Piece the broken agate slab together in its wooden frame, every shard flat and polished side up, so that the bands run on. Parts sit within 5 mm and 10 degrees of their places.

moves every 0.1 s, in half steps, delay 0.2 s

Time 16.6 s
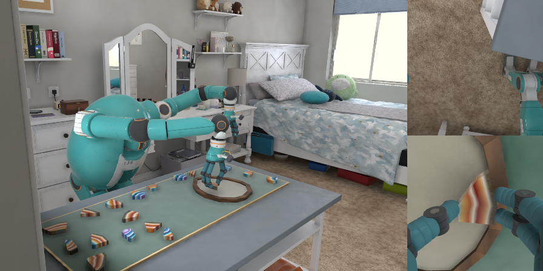C514 R507625566492599493429490430031t500477645i512525647m488525646e437574568 L530613698500600500443500418126t500575645i512426647m488426647e496562764

R496504502
R500510500
R500518500
R500520500
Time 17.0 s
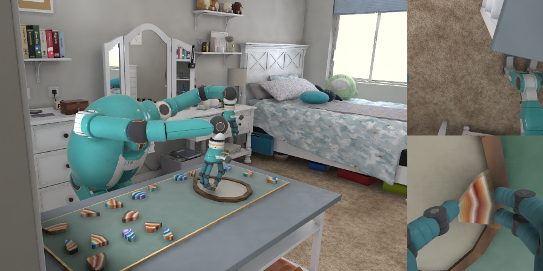C514 R505626567492599493430489429031t500477645i512525647m488525646e436575566 L530613698500600500443500418126t500575645i512426647m488426647e496562764

R500518500
R500512498
hold
R498500498
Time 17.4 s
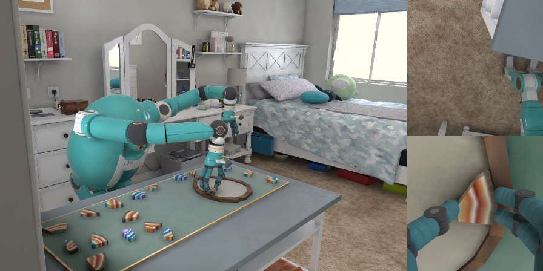C514 R505630566492599493430489429031t500477645i512525647m488525646e435577566 L530613698500600500443500418126t500575645i512426647m488426647e496562764

R498500498
R498500498
hold
hold
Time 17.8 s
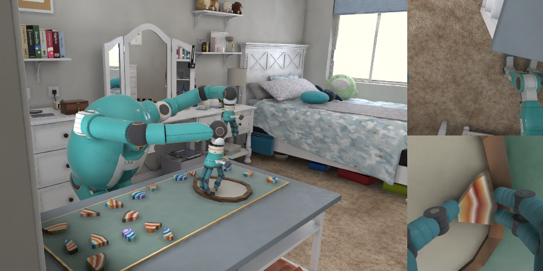C514 R505630566492599493430489429031t500477645i512525647m488525646e435577565 L530613698500600500443500418126t500575645i512426647m488426647e496562764

Rt500505499i500496499m500496499
Rt500501500i500500501m500500501
Rt500499500i500502500m500502500
Rt500498500i500503500m500503500
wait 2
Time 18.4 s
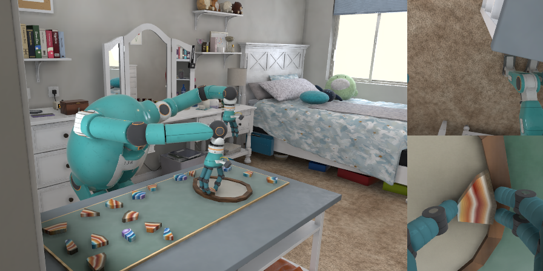C514 R505630566492599493430489429035t500475646i512526647m488527647e435577565 L530613698500600500443500418126t500575645i512426647m488426647e496562764

Ri500499500m500499500
Ri500499500
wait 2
R500494500
R500486500
R500478500t500498500
R500470500
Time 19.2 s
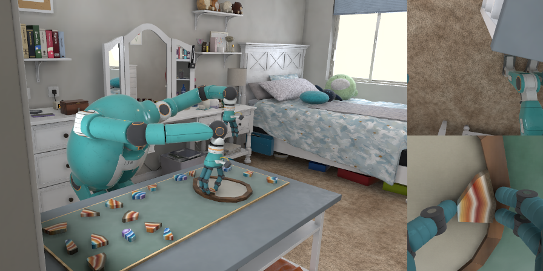C514 R505630566492599493430489429036t500474646i512527647m488527647e435577565 L530613698500600500443500418126t500575645i512426647m488426647e496562764

R500472500
hold
hold
hold
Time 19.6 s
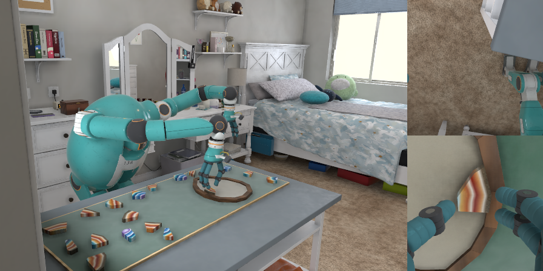C514 R505625566492599493430489429038t500472646i512527647m488527647e435574566 L530613698500600500443500418126t500575645i512426647m488426647e496562764

hold
R488482502500512498500t500497500i500503500m500504500
R474464506498526496500t500492500i500508500m500508500
R446466510498552494500
R422482513498576494500
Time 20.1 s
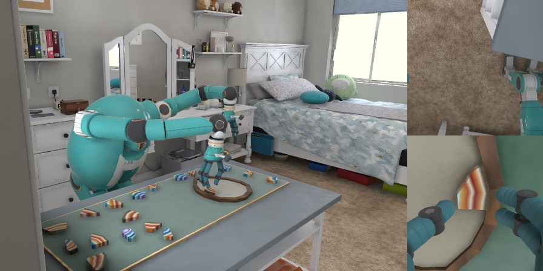C514 R504623566492599493428489432039t500471646i512528647m488528647e434573564 L530613698500600500443500418126t500575645i512426647m488426647e496562764

R406494515498590492500e421498427
R404498517498592492500
R402500517500594492500
R402502517502594494500
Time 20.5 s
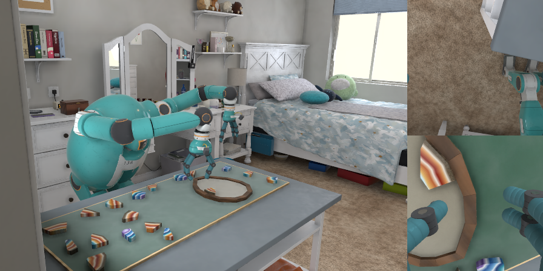C514 R489618569495600494404493475053t500464646i512535647m488534647e421572551 L530613698500600500443500418126t500575645i512426647m488426647e496562764

R402502517502594494500
R404502517502594496500
R406500517502594496500
R412500515504586496500
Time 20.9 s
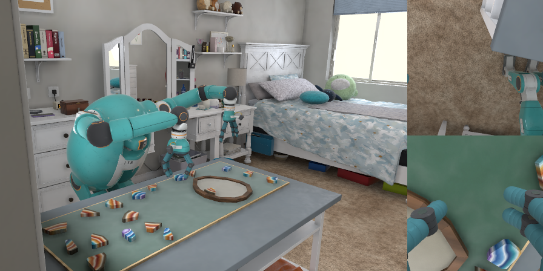C514 R469618573498600497409500541054t500464646i512535647m488535647e404572541 L530613698500600500443499418126t500575645i512426647m488426647e496562764

R432500511504568498500e438484484
R454500508504546500500
R478500506502524500500
hold
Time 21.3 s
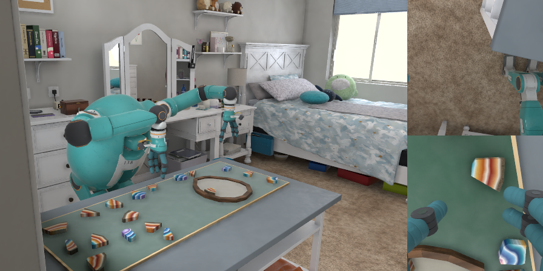C514 R451618576500600499449501586054t500464646i512535647m488535647e388569536 L530612698500600500443500418126t500575645i512426647m488426647e496562764

R500500500
hold
R500502498
R498516500
